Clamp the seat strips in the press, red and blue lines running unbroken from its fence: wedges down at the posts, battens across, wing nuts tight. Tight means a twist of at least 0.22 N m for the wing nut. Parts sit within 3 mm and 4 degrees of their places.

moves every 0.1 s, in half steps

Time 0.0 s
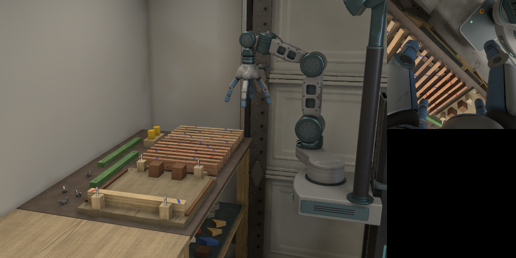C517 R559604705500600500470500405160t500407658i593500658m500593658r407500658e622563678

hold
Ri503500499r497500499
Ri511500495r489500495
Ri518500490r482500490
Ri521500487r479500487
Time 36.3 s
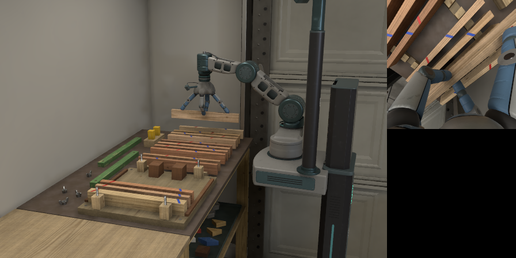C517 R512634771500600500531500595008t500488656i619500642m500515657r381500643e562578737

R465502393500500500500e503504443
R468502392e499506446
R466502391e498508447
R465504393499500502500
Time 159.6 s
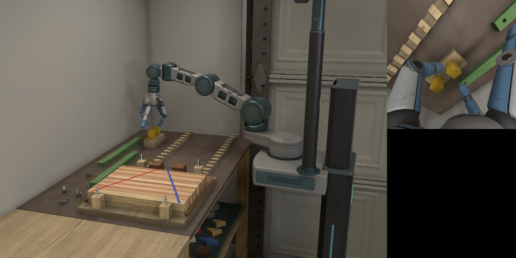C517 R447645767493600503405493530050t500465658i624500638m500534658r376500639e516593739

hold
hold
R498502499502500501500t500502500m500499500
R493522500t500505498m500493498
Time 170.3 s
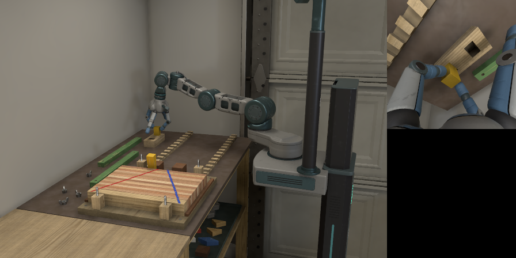C517 R450656784486599510406484530031t500473656i624500639m500524655r377500639e520613750

R494524501m500507503e467506484
R501518496t500494503m500510504e478508482
Rt500497501m500505502
Rt500499500m500502500
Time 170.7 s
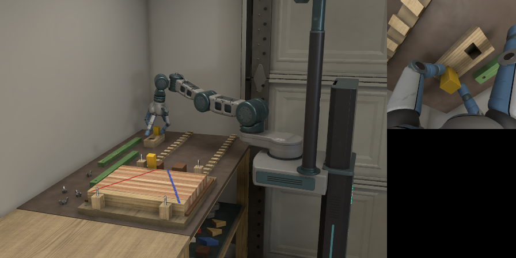C517 R449660785486598510406483530042t500469658i624500638m500531658r376500638e515615747

R502500501t500506500m500494500
hold
Rt500506500
Rt500506500m500494500
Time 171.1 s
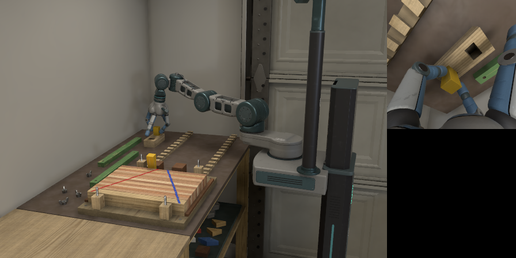C517 R449660784486599510406484530031t500476658i624500638m500525658r376500638e515614747

Rt500506500m500494500
Rt500501499m500494499
Rt500512494i497500502m500482491r501500501
Rt500525485i493500506m500464476r504500503
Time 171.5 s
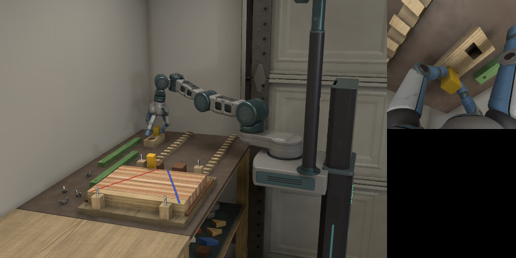C517 R449660784486599510406484530025t500478658i623500639m500522658r377500639e515614748

R500498500t500535476m500452460r507500506
R500486500i493500505r507500506
R500470500i493500505r507500505
R501452496t500533478i493500505r507500505
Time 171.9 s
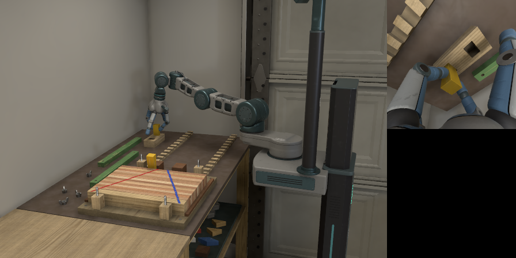C517 R449656784486599510406484530023t500479656i615500645m500521657r385500646e515611747

R503440485i493500505r507500505
R509444455i493500505r507500505
R517456427i493500504r507500505
R518474425498500499500i493500504r507500504
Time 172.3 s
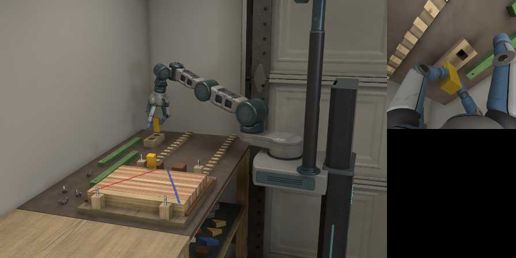C517 R451645774485598511406483530023t500479656i607500651m500521657r393500651e516601745

R517488441i492500504e501476491
R513496453e509486504
R514498456i495500503r504500502e517492507
R516496445496500499500i496500502r505500502e522490500
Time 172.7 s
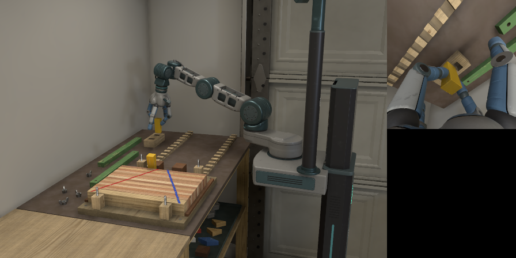C517 R454644764486598510406483530023t500479656i600500654m500521657r398500654e517598744

R517494427e525488488
R520492412i498500501m500453460r504500502e533490477
R524492402496500499500e539490469
R526490396e537490460
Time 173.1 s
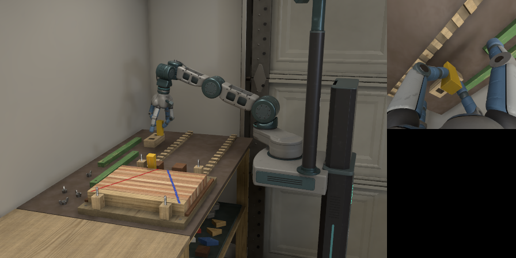C517 R458642745485599508406484531023t500479656i597500656m500521657r402500656e523596740

R525490393496500499500e534492455
R525492393e536490452
R524492395496500499500e537494450
R524490395496498502500e529490452
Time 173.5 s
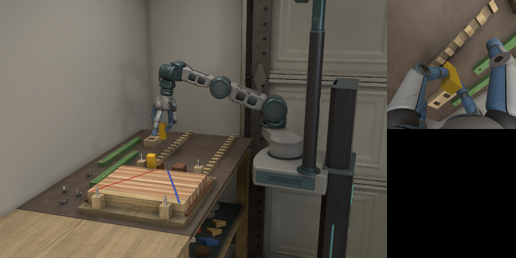C517 R463640723485599506406484532023t500479656i597500656m500521657r403500656e531594730

R524490395496498502500e519492452
R523490394e515486450
R524490395496500499500
R524490395
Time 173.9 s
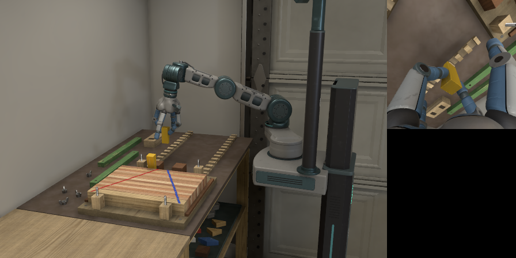C517 R468638700484599504406484531023t500479656i597500656m500521657r403500656e535593719

R524490395
R524490395497500501500
R524492395
R523494397497498501500
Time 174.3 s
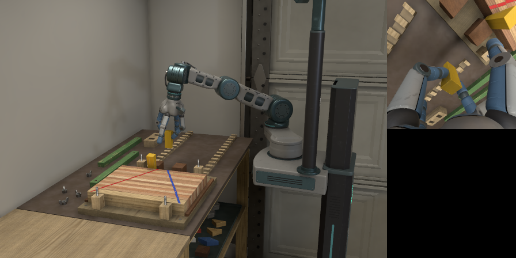C517 R473636678484599503407484532023t500479656i597500656m500521657r403500656e536591708

R523496394497498501500
R524500395
R524504395497500501500
R523506397
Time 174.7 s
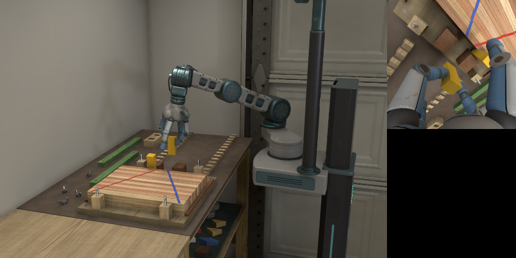C517 R478636656484599502406484532023t500479656i597500656m500521657r403500656e536592696

R524508399t500532479m500453459
R522512408e486516444
R515520433
R506524463
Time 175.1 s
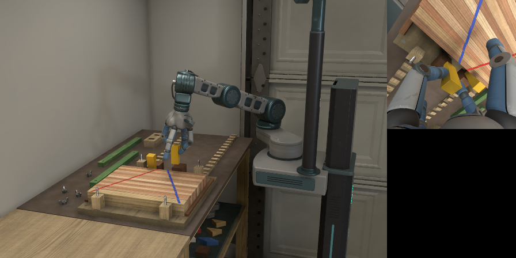C517 R482639639484599502406484531023t500479656i597500656m500521657r403500656e534595685

R502516487
R502506497
hold
hold
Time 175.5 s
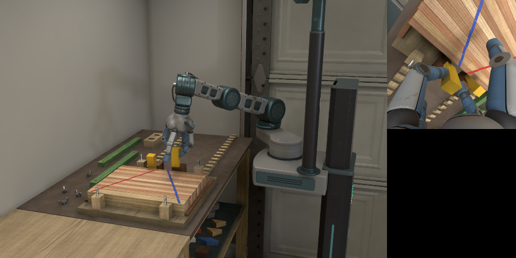C517 R482641638484599501406484532023t500479656i597500656m500521657r403500656e533597684

R499512497501500498500
R499526494502502497500
R499536494
R499534497
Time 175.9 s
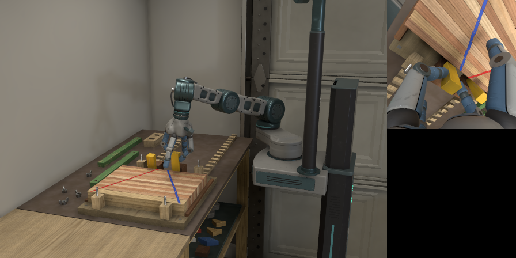C517 R482645637485599502406485532023t500479656i597500656m500521657r403500656e532601683

R500528500
R498522499
R500514500
R501510503501500498500
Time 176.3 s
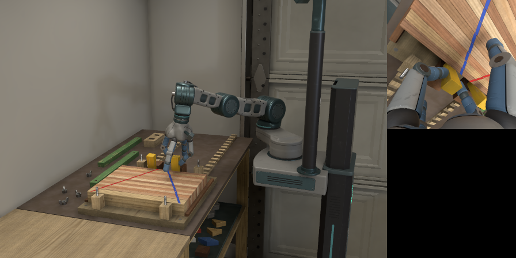C517 R482649636485599502407485532023t500479656i597500656m500521657r403500656e532605682

hold
hold
R501504503t500525486m500461472
R501496503t500509496m500485493
R501474503t500499500m500501500
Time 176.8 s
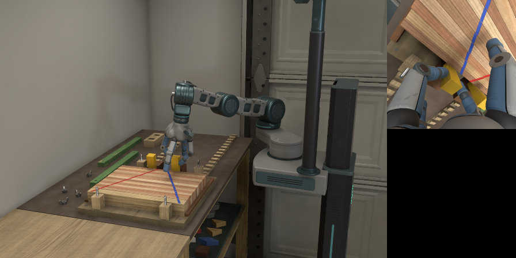C517 R482649636485599503406485532024t500479657i597500656m500521657r403500656e532604682

R498448503t500497500m500503500
R487436505498500499500t500496499m500505499
R472446509499500494500t500501500i527500482m500497499r474500482
R450472512498498492500t500506499i524500485m500490497r476500485
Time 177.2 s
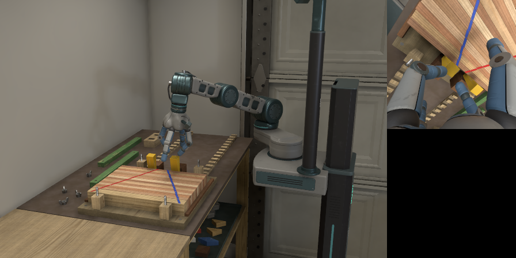C517 R479638638487599502406487532031t500475656i601500654m500525657r399500654e530593683

R434494515498498489500t500507498i514500491m500488496r486500491
R427504517498500489500t500507501i509500492m500494501r490500492
R427506517498500489500t500505501
R435504516500498490500t500501500i504500497m500499500r496500497
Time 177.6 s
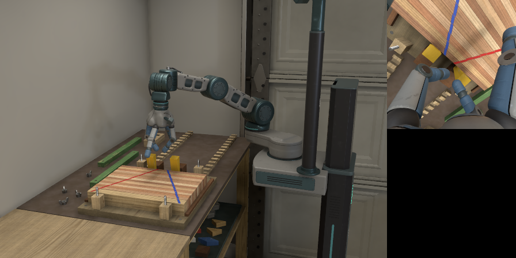C517 R465638641496600501405496532013t500483657i621500640m500515656r379500640e519585683

R445504513500498493500t500503500i503500498m500499501r497500498
R465502508499500497500t500503501m500497501
Rt500502501
Rt500501500m500499500
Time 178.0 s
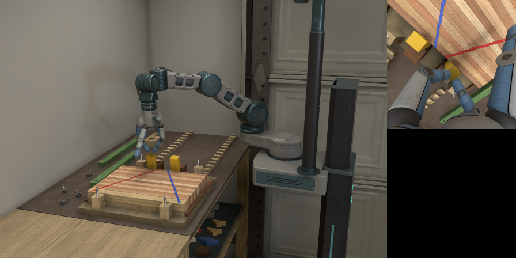C517 R457639643500600500405500531008t500486657i624500638m500513657r376500638e514582681

Rt500504498i499500501m500494497r501500501
Rt500504500i500500499m500495500r500500499
Ri500500499m500496501
Rt500503501i501500499r499500499
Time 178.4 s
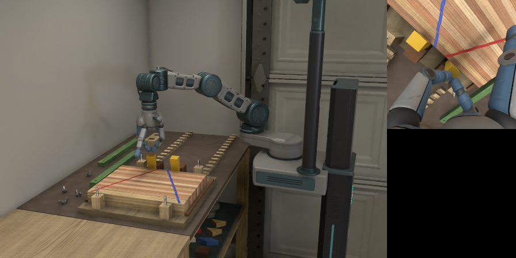C517 R457639643500600500405500531000t500490657i623500638m500509657r377500638e514583681

R500502500t500504500m500497500
R500510500t500501500m500498499
R502518501t500504498i497500503m500492496r503500503
R502522504i493500506m500492496r507500506
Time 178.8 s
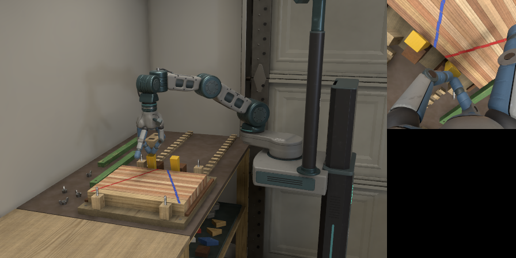C517 R457641643500600500405500531000t500491657i624500638m500508657r376500638e514585681

R501520506t500503498m500494497
R501526506t500504498i493500506m500493497r507500505
R501532503t500507496i493500505m500488493r507500505
R501538503t500509495i493500505m500485491r507500505
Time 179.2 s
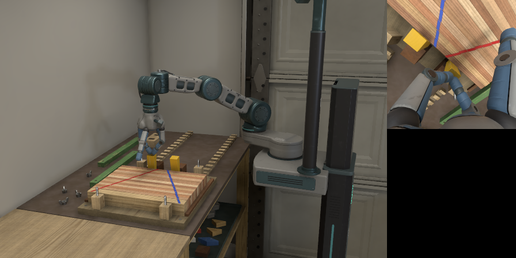C517 R458642644499600500405499531000t500492656i616500645m500506656r384500645e514587683

R499544504i493500505m500485492r507500505
R499540504i493500505r507500505
Ri493500505r507500505
Ri493500504r507500504
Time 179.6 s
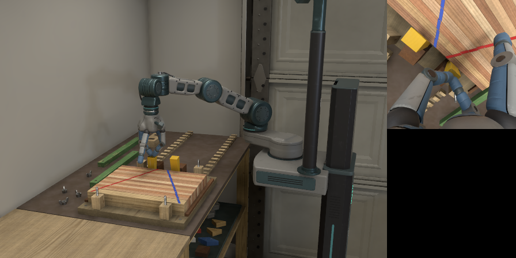C517 R458644644498600500405498531000t500492656i609500650m500505656r391500650e514589683

Rr507500504
hold
Ri496500502r505500503
R499528502i496500502r504500502
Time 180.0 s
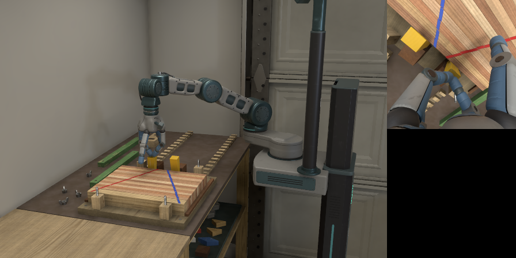C517 R458644644498600500405499531000t500492656i603500653m500505656r399500654e514589683

R499532502i496500502
R499538502i497500501
Ri497500501r502500500
R497538501r501500500
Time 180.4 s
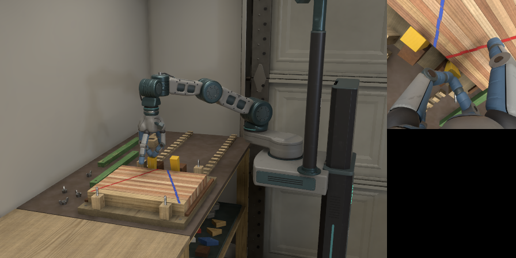C517 R458644644498600499405498531000t500492656i598500655m500505656r402500656e514590684

hold
hold
R497538501
R500542500
hold
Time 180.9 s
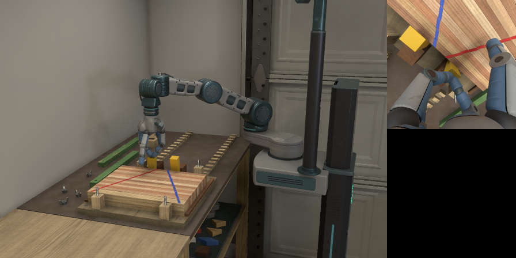C517 R458645644498600499405498531000t500492656i597500656m500505656r403500656e514590684

hold
R498540499
hold
hold
R498514496t500508497i503500499m500488494r497500499
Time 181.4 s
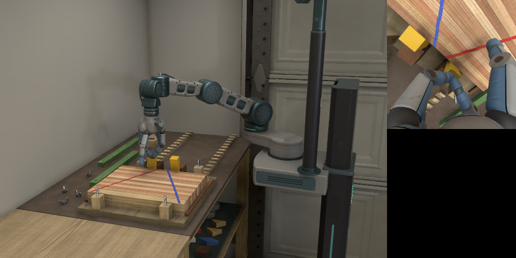C517 R458645645498600499405498531000t500492656i597500656m500505656r403500656e514591684

R500492493t500503499i512500494m500495497r488500494
R509470487t500498500i517500490m500503500r478500487
R523456484t500497501i519500488m500505501r481500487
R544468482i515500489r483500487
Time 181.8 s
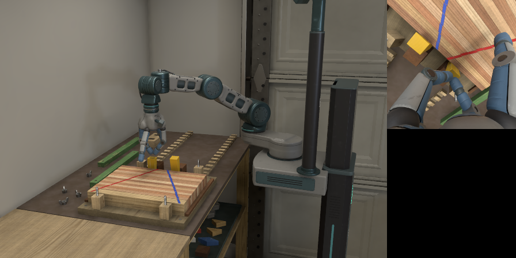C517 R460640642500600500405500531000t500490657i612500648m500508657r385500646e516584682

R561490479i512500490r491500493
R571500479t500499500r495500495
R571502479m500501500
R565502480
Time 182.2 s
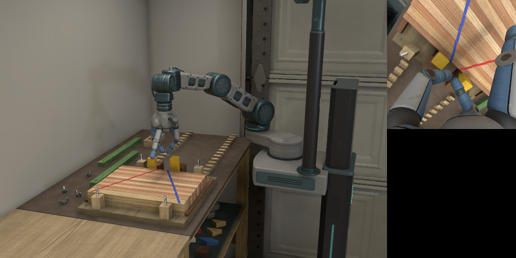C517 R474639638499600500405499531003t500489657i623500639m500511658r377500639e525583683

R554502482
R534500490
hold
hold
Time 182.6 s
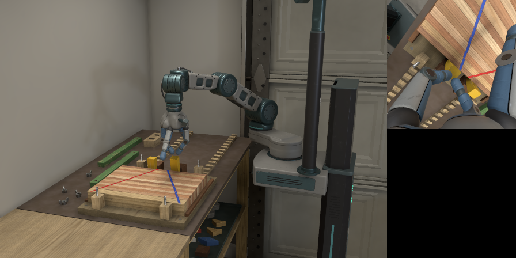C517 R481639635499600500405499531004t500488657i624500638m500511657r376500638e530583683

Rt500505500m500495500
hold
R500504500t500505500m500495500
R499512502t500503499m500496498
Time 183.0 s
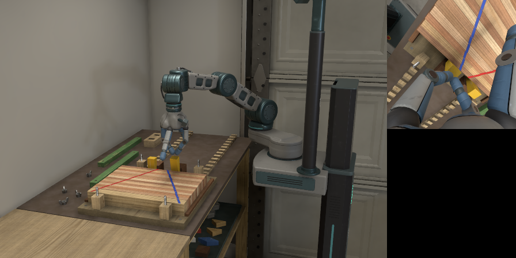C517 R481639635500600500405500531000t500492658i624500638m500509658r376500638e530583683

R501520503t500504498i498500502m500493497r502500502
R501524503t500504498i496500504r504500504
R502524504t500504498i495500505r505500504e494524501
R502534504t500507496m500489494r504500504e492526502
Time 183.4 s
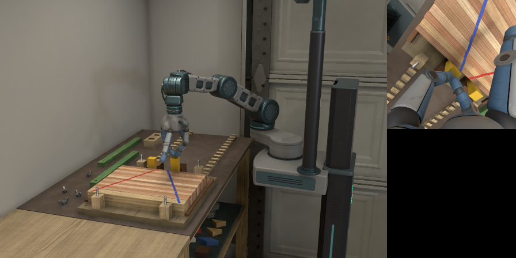C517 R481641636499600500405499531000t500493657i621500641m500507658r379500641e529586683

R499540504t500511494i495500504m500484491r505500504
R499544504i493500505r507500505
R501542503i493500505m500484491r507500505
R500538500i493500505r507500505
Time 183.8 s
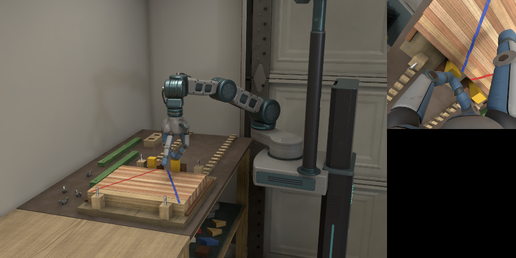C517 R482644637499600500405499531000t500493657i615500646m500507657r385500646e529589684

R498534499i493500505r507500505
Ri493500505r507500505
Ri493500504r507500504
Ri497500502r504500502
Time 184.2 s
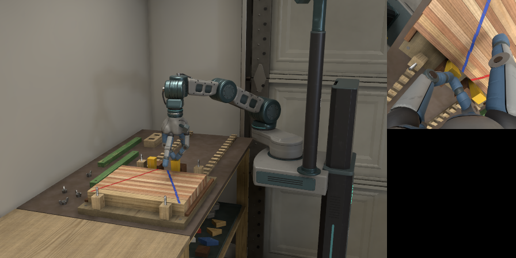C517 R482644637498600500405499531000t500494657i606500652m500507657r394500652e529590684

hold
Ri498500501r503500501
Ri499500500r504500502
Rr505500502
Ri498500501r505500502
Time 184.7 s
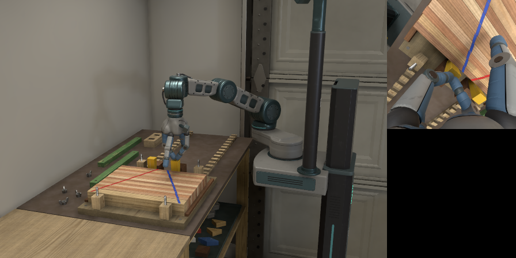C517 R482645637498600500405499531000t500494657i603500653m500507657r399500654e529590684

Ri496500502
hold
hold
R498532499i498500501
Ri498500501
